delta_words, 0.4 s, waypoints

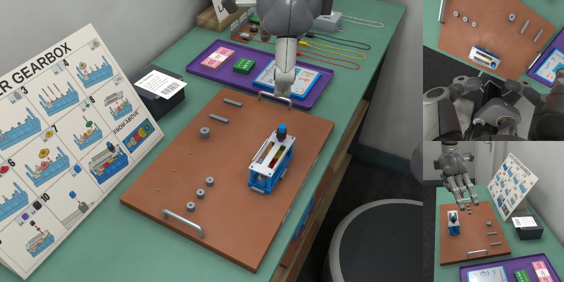R 107 389 556, 0 100 0, 12 0 99, 45, tips 0 -35 158, 30 124 157, 0 33 160, -30 124 157. Camera 624, -3 70 71, 100 5 0

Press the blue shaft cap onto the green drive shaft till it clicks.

done
